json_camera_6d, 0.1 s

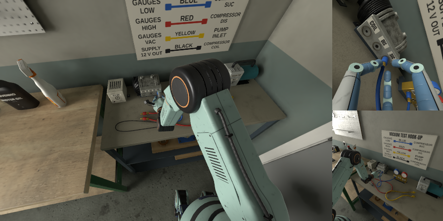R -43 -92 795, -16 -62 77, 83 -50 -23, 25, tips 0 -21 146, 17 10 146, -17 10 146. Base. Camera 667, 0 -58 -82
{"arm": {"position": [-0.043, -0.092, 0.795], "rotation": [-0.531, -0.603, -0.595, 0.832, -0.503, -0.232], "gripper": 0.025, "thumb": [0.000, -0.021, 0.146], "index": [0.017, 0.010, 0.146], "middle": [-0.017, 0.010, 0.146]}, "base": [0.000, 0.000, 0.000]}

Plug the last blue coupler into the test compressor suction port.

{"arm": {"position": [-0.043, -0.095, 0.781], "rotation": [-0.557, -0.560, -0.613, 0.793, -0.577, -0.194], "gripper": 0.028, "thumb": [0.000, -0.022, 0.147], "index": [0.019, 0.010, 0.147], "middle": [-0.019, 0.011, 0.146]}, "base": [0.000, 0.000, 0.000]}
